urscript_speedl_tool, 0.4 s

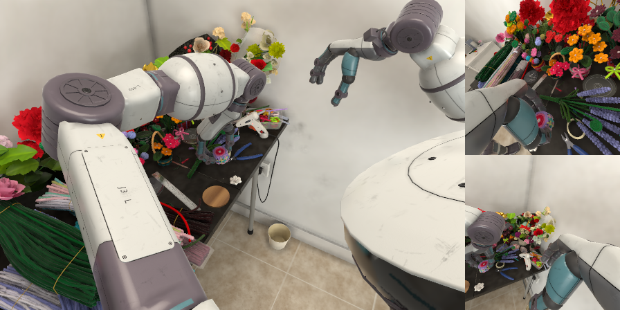R 255 456 753, -30 95 -6, -32 -4 95, 83, tips 22 6 153, 30 109 155, 6 109 154. L -30 671 736, 19 98 8, 88 -21 42, 38, tips 22 -31 153, 30 -89 154, 6 -90 154. Camera 750, 1 68 73, 100 -1 0

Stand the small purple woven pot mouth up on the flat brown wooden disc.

speedl(in_tool([0.106, 0.005, 0.064, -0.06, 0.68, -0.07]), a=5) # right
rq_move(96) # right
set_thumb([0.000, 0.001, 0.000]) # right
set_index([0.000, -0.007, 0.000]) # right
set_middle([0.000, -0.007, 0.000]) # right
speedl(in_tool([-0.012, 0.018, -0.109, -0.74, -0.02, 0.10]), a=5) # left
rq_move(206) # left
set_thumb([0.000, 0.000, 0.000]) # left
set_index([0.000, 0.000, 0.000]) # left
set_middle([0.000, 0.000, 0.000]) # left
